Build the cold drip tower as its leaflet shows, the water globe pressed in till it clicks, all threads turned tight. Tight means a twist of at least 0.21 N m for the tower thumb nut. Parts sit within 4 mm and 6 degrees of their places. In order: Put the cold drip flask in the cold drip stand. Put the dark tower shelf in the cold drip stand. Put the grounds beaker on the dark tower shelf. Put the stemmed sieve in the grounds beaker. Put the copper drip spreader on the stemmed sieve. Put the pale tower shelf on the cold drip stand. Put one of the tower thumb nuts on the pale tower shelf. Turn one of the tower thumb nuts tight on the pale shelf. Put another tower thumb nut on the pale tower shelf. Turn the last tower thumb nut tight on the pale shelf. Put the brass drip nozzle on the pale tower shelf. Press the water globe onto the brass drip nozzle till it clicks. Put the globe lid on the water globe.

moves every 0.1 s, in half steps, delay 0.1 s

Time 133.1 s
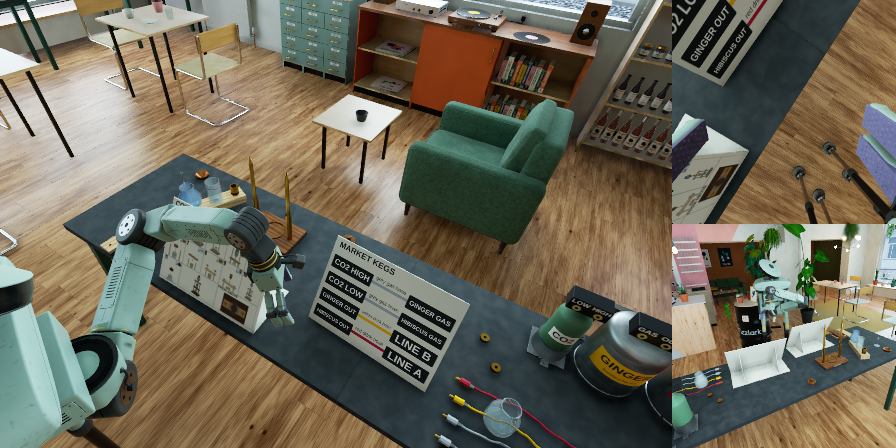C543 R481690388529596498504496400120e388670421

hold
R501496498501502503500
R502488497502508504500
R506478494503514506500
R509470489503520511500
R510462487504524514500
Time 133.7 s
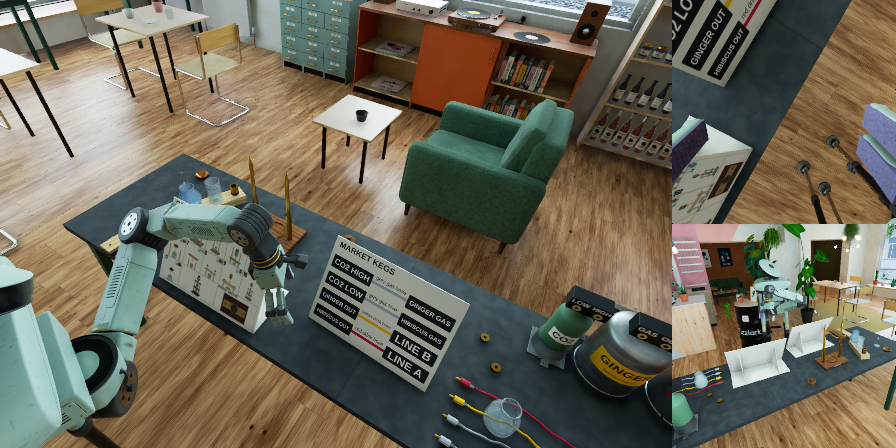C543 R482686386524597497495498400120e393667420

R512458486506530517500
R513454485506532517500
R514456483506530517500
R513460485507528516500
R512464486505526515500
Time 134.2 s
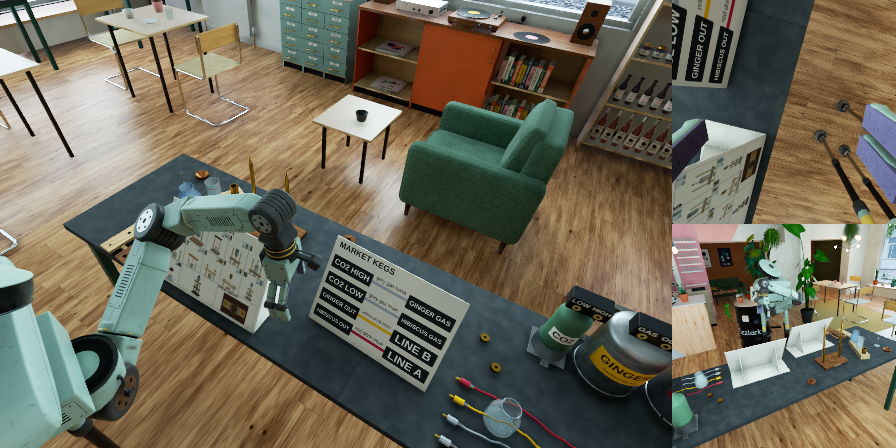C543 R486674383508600497468500405120e408658414

R510472490505520512500
R507482492503512506500e515476481
R505490496502506504500e503478486
R501496498
hold
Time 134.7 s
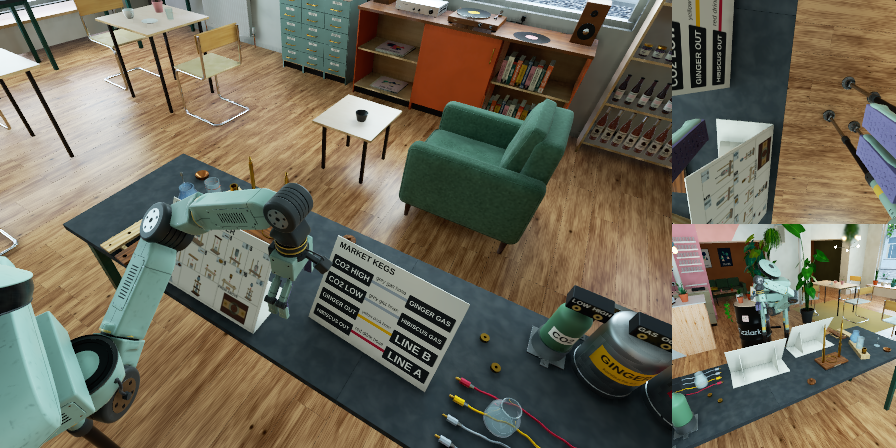C543 R487670381502600499458500409120e413653410

hold
hold
B503498504
B512492514
B524483527
B537476540
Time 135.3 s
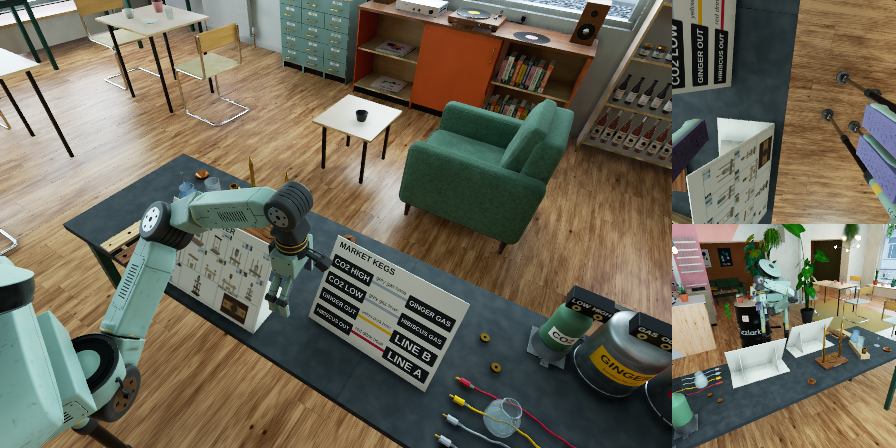C543 R488670384502600499461500408120e414653413

B546470550
B551467557
B552467559
B552467558
B548470553
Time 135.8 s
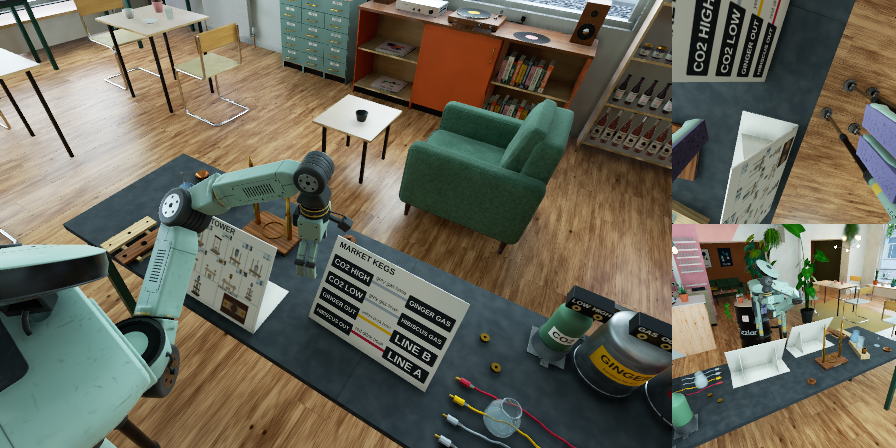C543 R499670415502600500479500402120e420653429

B538475543
R497496498 B528482532
B516489519
hold
hold
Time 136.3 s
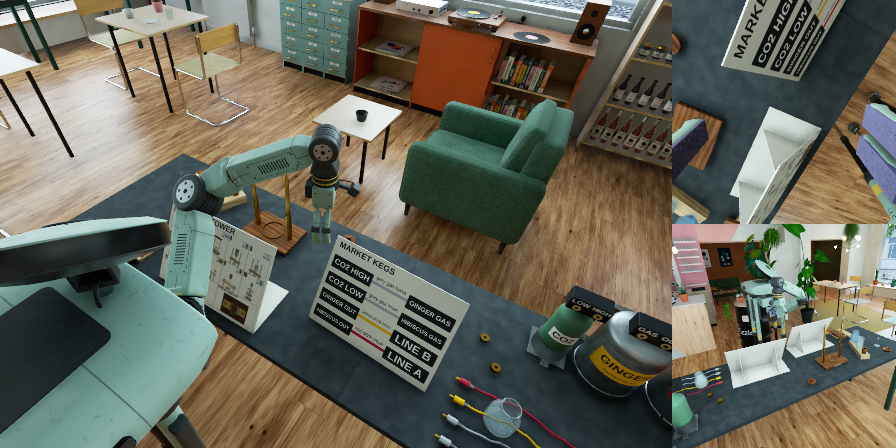C543 R502670436502600499491500400120e422653438

hold
hold
hold
hold
hold
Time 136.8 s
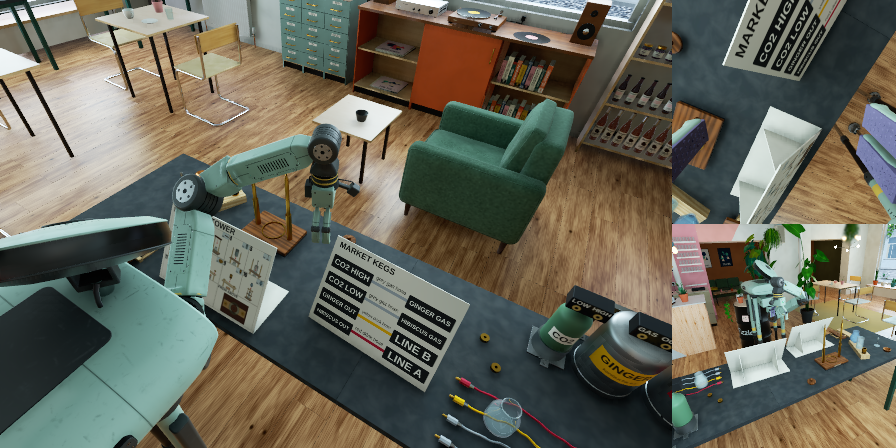C543 R502670435502600500491500400120e422653438

R513506489499500497500
R527512476
R544518459500500496500
R560524444500500491460
R571528432500500488460
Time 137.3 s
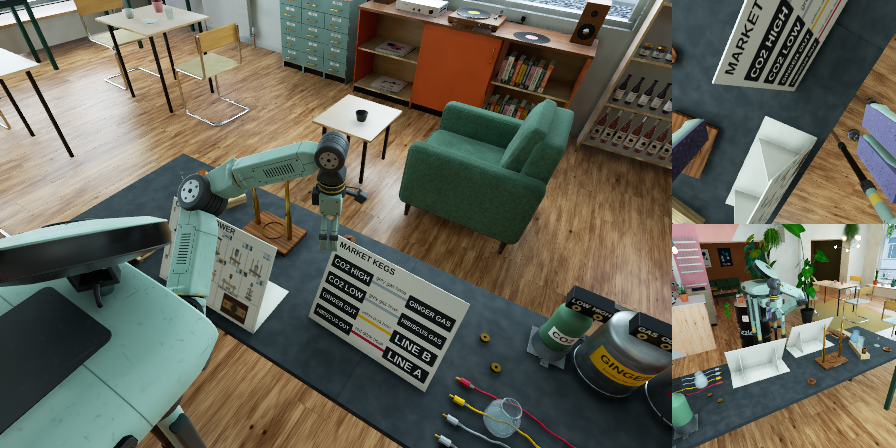C543 R511673428506600500491500400120e427653438

R576528428498500487460
R582530425498500487462
R583530423498500487500e574526503
R582528425498500487500e577530502
R582528425498500487500e573520493
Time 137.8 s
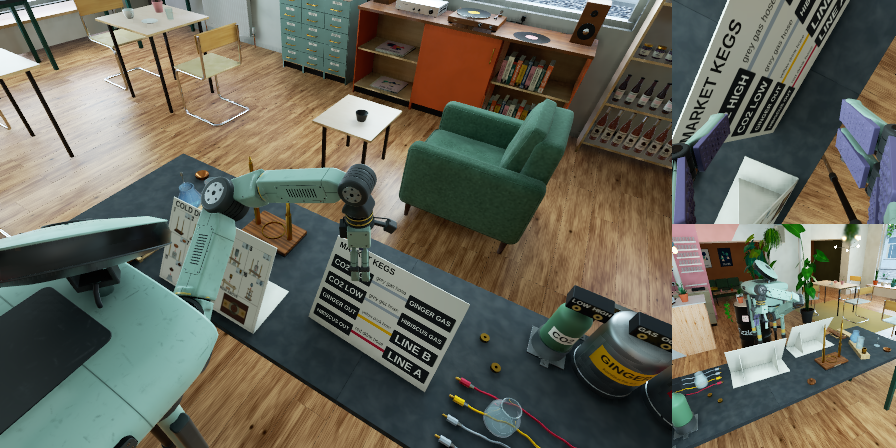C543 R532681409516599499491500400083e444656438

R581528427498498487500e574520487
R582528425499500486500e581532487
R585530429499500486500e575526481
R585530429498500487500e569514472
R584530430498498487500e574524471
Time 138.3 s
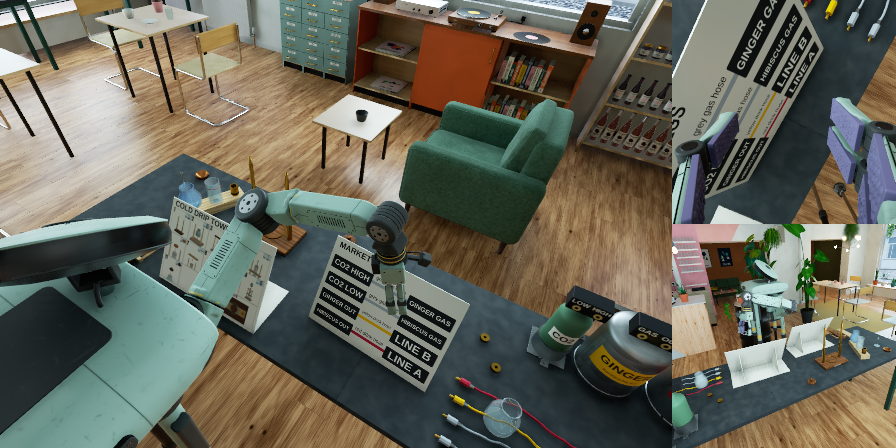C543 R553689390526597498492500400078e464661433

R584532430498500487500e580538469
R587534432499500486500e573534465
R588536435499500486500e564524461
R586536438499498486500e559518458
R586540438498500487500
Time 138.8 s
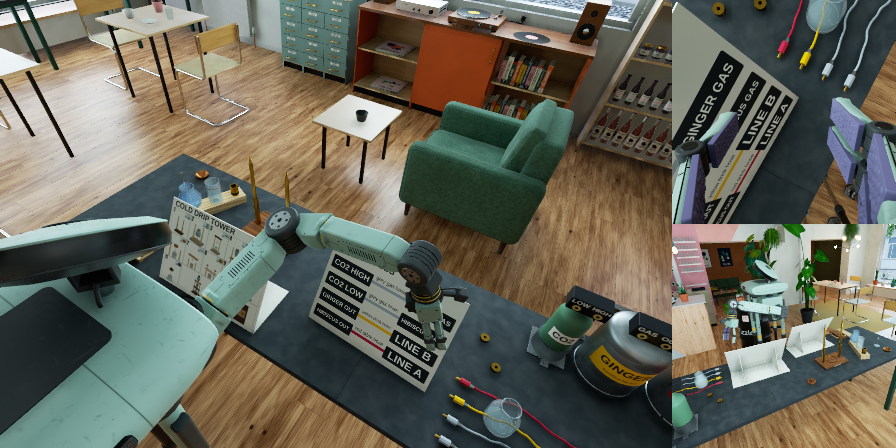C543 R576698372536593497492500400078e483668423

R587544441500500488500
R587546444501500487500
R590550448499500486500
R587552453499500486500
R587558457499498486500
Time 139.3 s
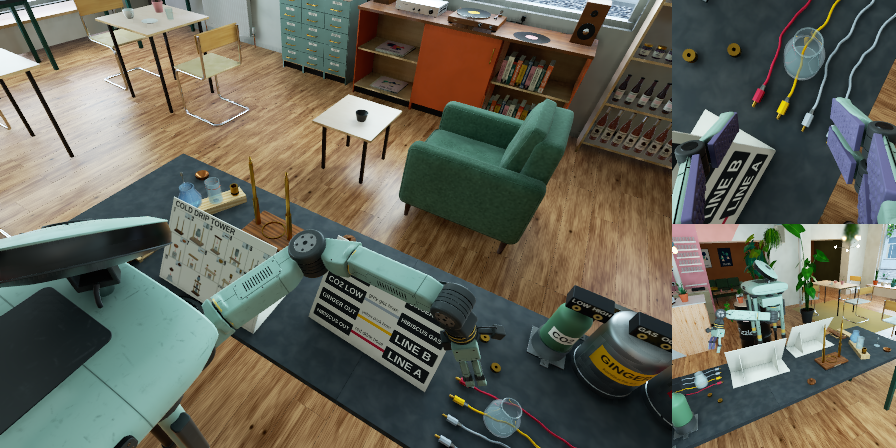C543 R598710358545589497493500400078e497675409

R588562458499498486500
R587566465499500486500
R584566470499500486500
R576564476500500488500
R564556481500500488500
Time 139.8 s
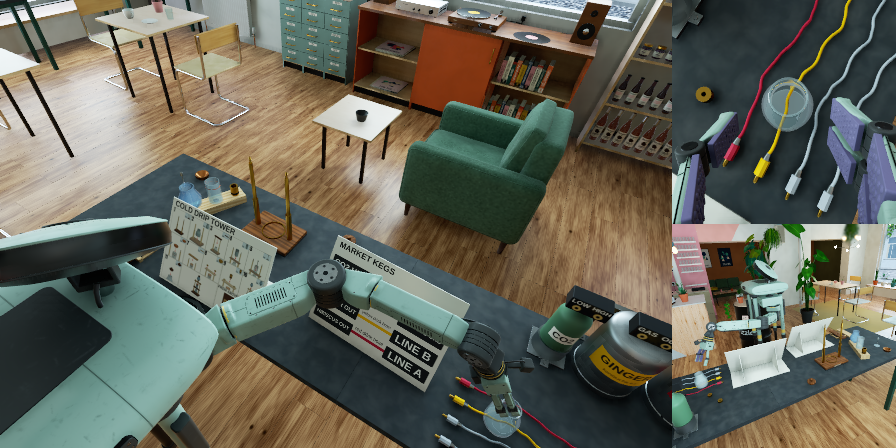C543 R620727349553585496493500400078e508686393

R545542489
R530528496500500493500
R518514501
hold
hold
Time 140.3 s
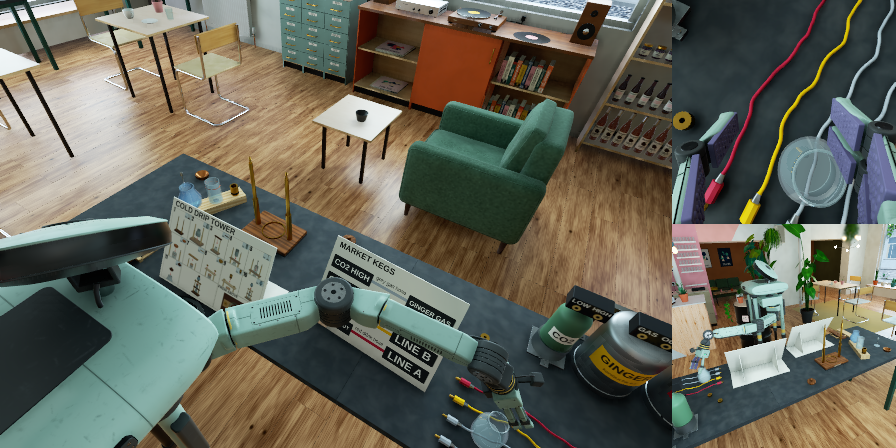C543 R627734347557582496493500400078e510690388

R499498502
hold
R497498501
R491494495
R479490488500502500500
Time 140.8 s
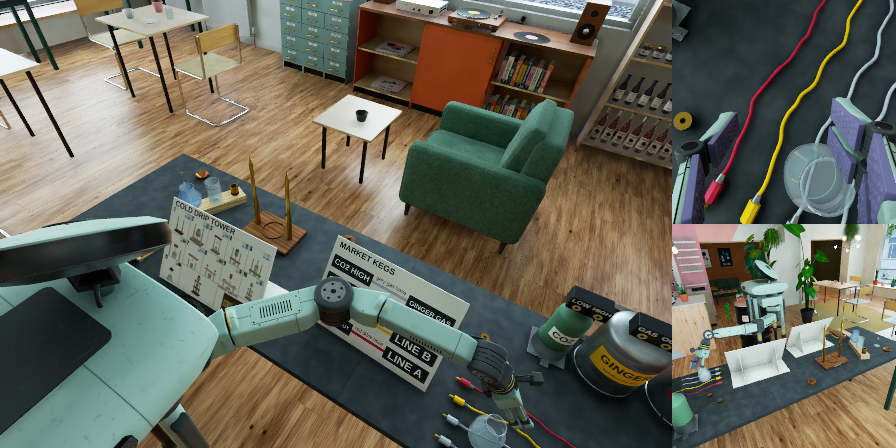C543 R626733347557582496493500400078e510690389

R466486478500504500500
R454488471500504500500
R451498470500504500500
R454508471500506500500
R466514478
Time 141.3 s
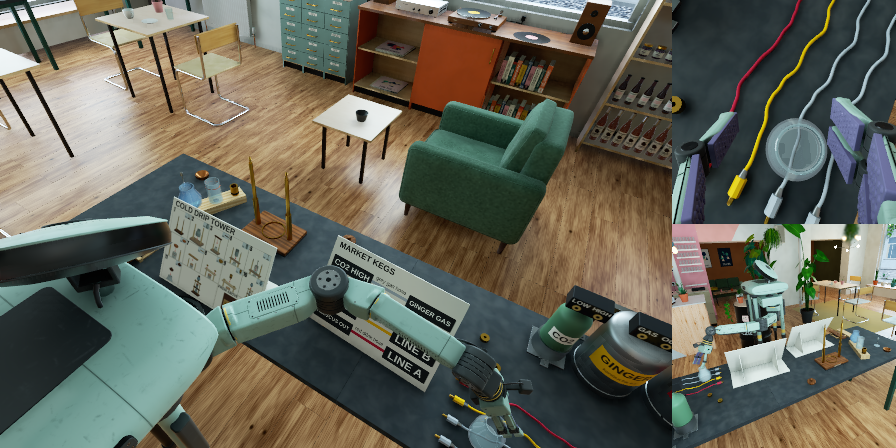C543 R615732340558581494489500401078e507687396

R478512485
R489508491499502502500
hold
hold
hold
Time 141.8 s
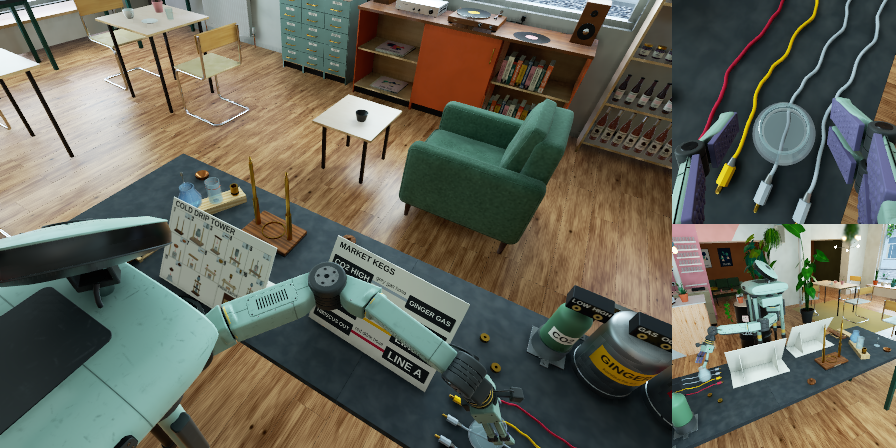C543 R613733338557582493488500401078e506688398

R500510500
R500522500
R500532500
R500534500502500501460
R500528500502500501460
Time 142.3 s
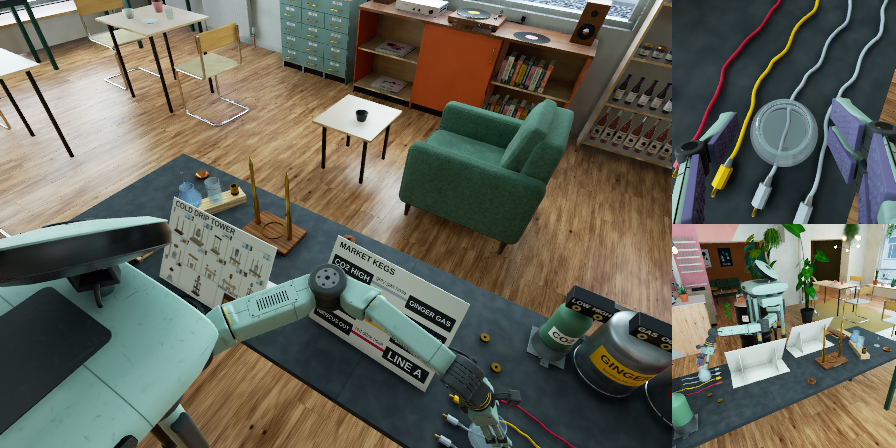C543 R612739338557582493488500401078e507690398

R500518500500500500460
R500510500500500500460
R500504500500500500460
R500502500500500500460
R500500500500500500460
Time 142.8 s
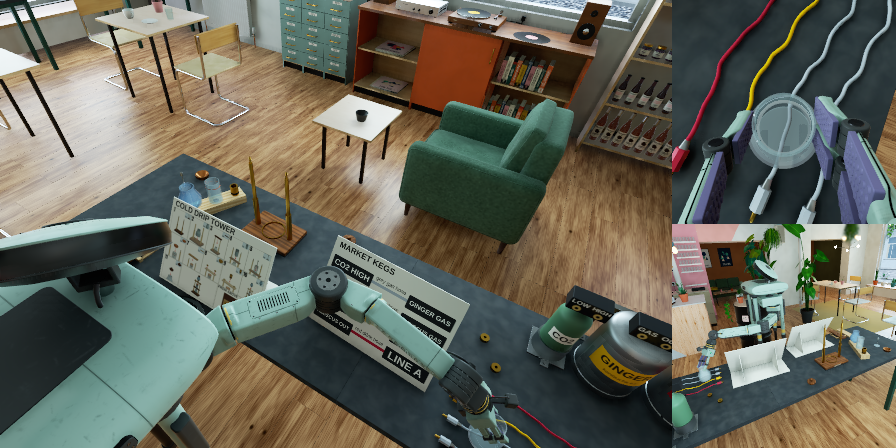C543 R613741338557582493488500401052e507691398

R500500500500500500490
R500500500500500500490
R500500500500500500490
hold
hold
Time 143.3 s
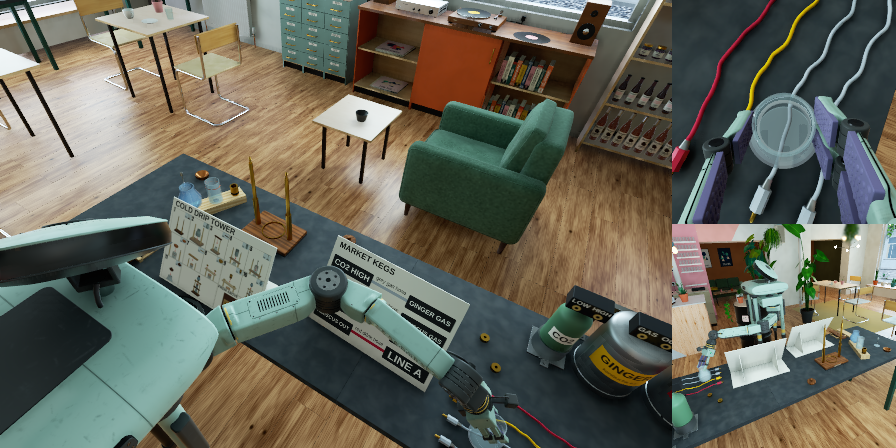C543 R613741338557582493488500401051e507691398

R497484501
R492466502500498500500
R472448512500494500500
R450440522500490500500
R434434531500486500500
R425428535500484500500
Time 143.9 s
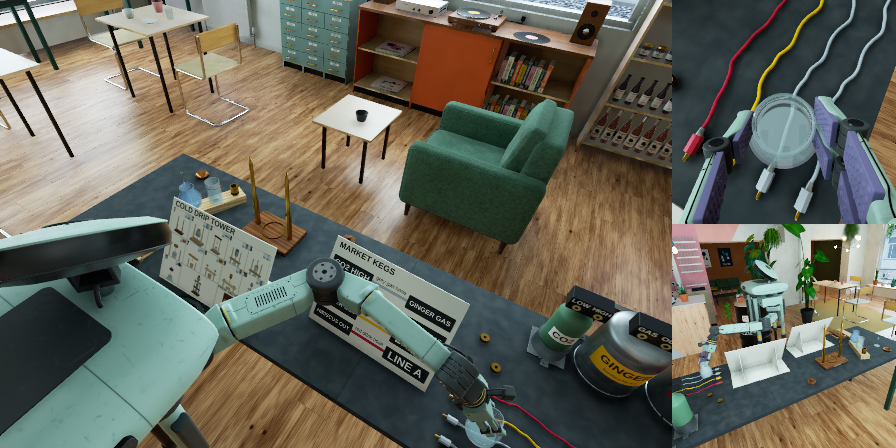C543 R605731341557582496493500400051e502683405

R422428536500484500500
R422428536499484502500e456456544
R424430537499484502500e457458540
R423432539502484501500e453456538
R422432540502484501500e451460537
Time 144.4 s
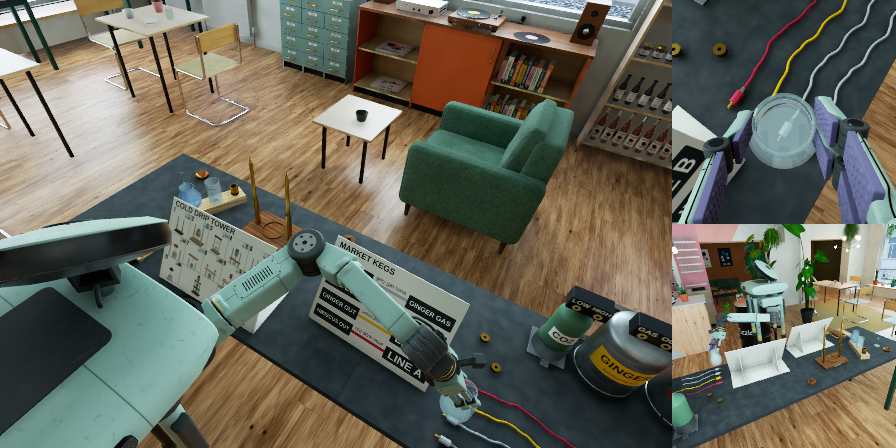C543 R585713350557582504507500400051e490671417

R419434541500484500500e458486538
R419436546499484502500e458490538
R419438548501484503500e452480535
R418438550502482501500
R417442552500482500500
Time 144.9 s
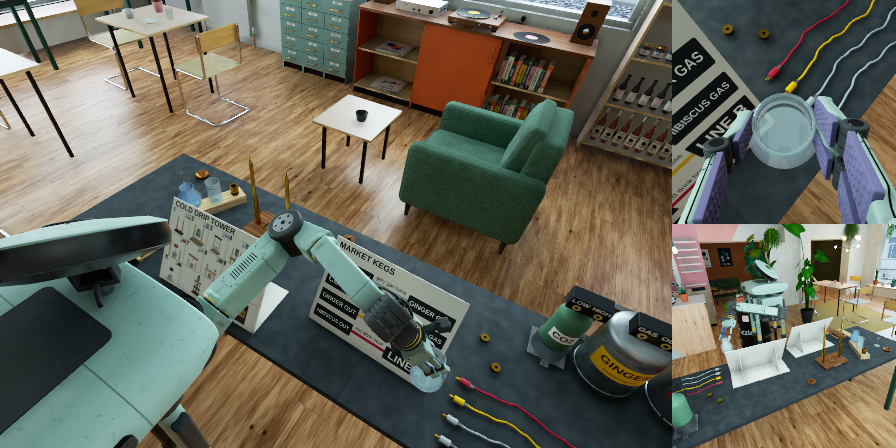C543 R564696361556582512521500402051e477666426

R419448557500484500500
R419454562501484503500
R428464558501484503500
R439472555500486500500e445498528
R455484543500490500500
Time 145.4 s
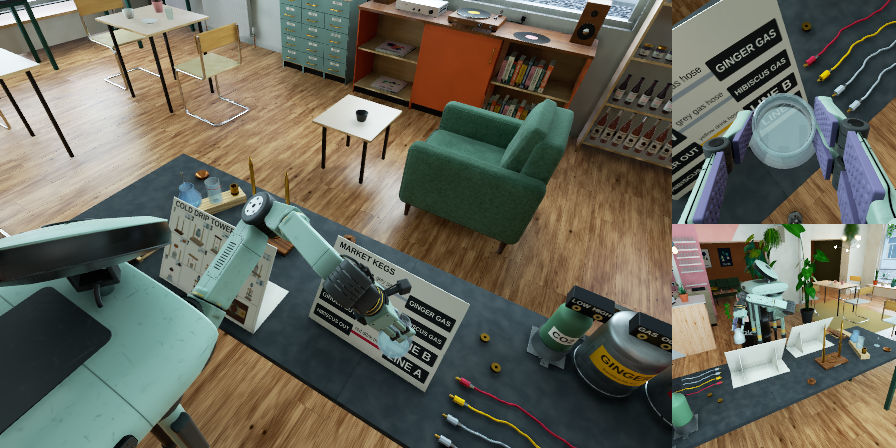C543 R544685376554582520535500406051e460662435

R471492530500494500500
R485496514
hold
hold
hold
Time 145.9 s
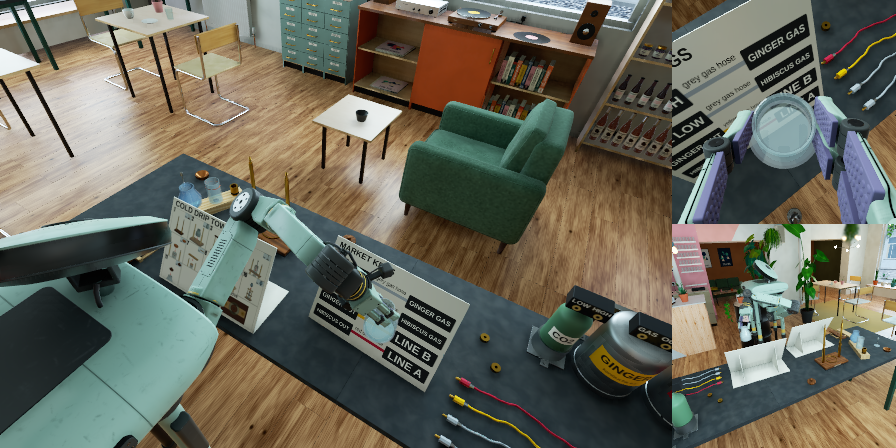C543 R538683381553582522538500407051e456662437

B500502501
B502506504
R499498502 B505512510
B508518516
B510525521
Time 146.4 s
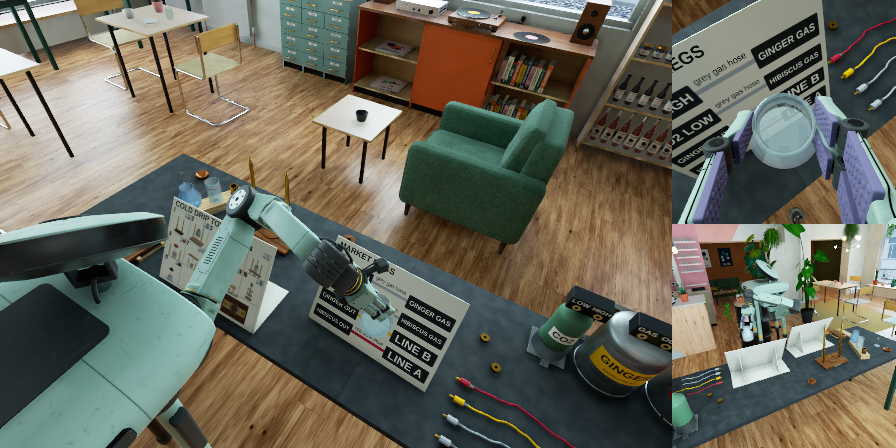C543 R534683388553582523540500408051e450662442

B512530525
B514534528
B516538531
B517541534
B517543536
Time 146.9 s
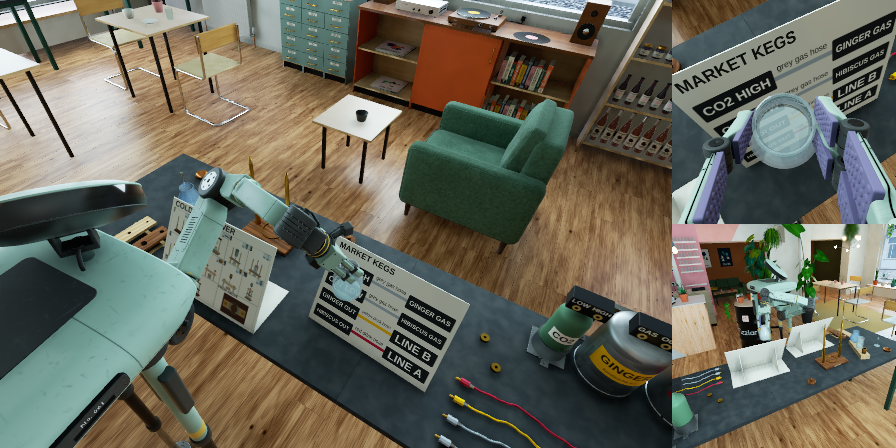C543 R513683418550582529550500413051e423662462

B517543536
B517544537
B517543536
B516541534
B515538532
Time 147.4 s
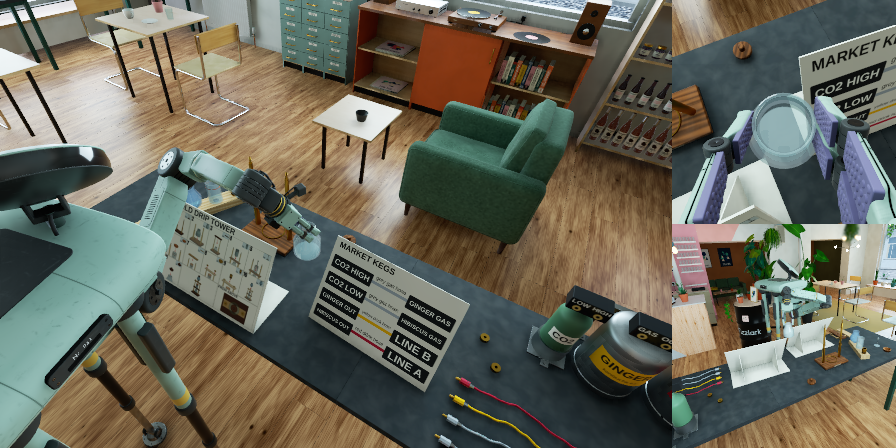C543 R483683450546582535560500420051e388662483

B513533528
B512529524
B510524520
B507517514
B505510509
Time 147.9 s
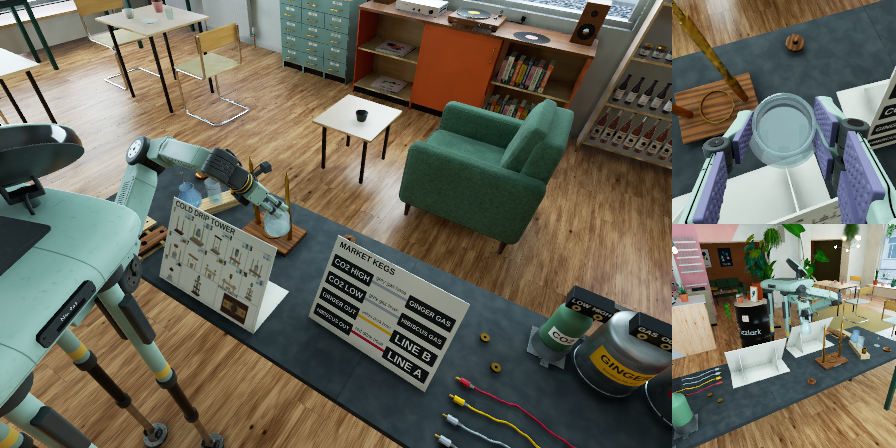C543 R461683469543582538567500426051e365662494

hold
hold
hold
hold
hold
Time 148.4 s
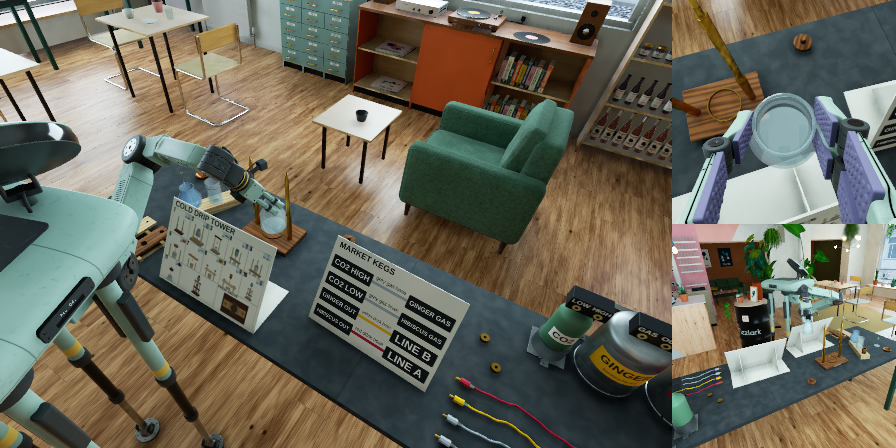C543 R460683470543582539567500426051e363662495

hold
hold
R496514507500498500500
R494530515500494500500
R490550526500490500500
R485564535500488500500
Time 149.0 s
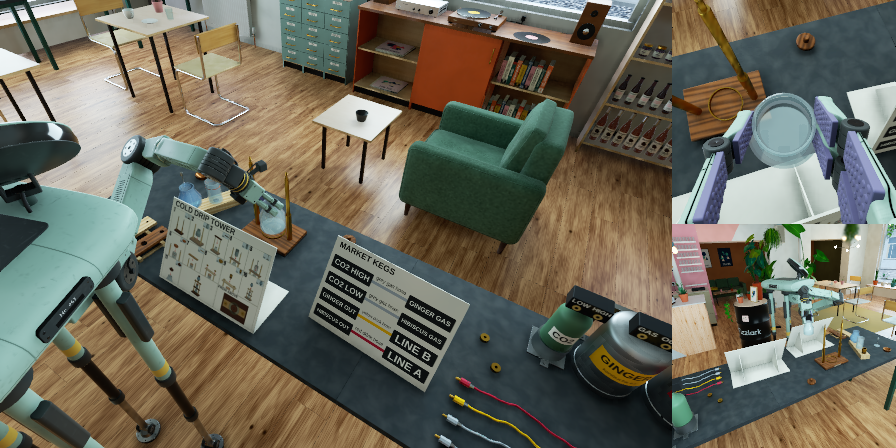C543 R459687472542582540569500428051e361664496

R478576550500486500500
R475580560500484500500
R471578566499484502500e460548514
R471572571499484502500
R475564580500484500500
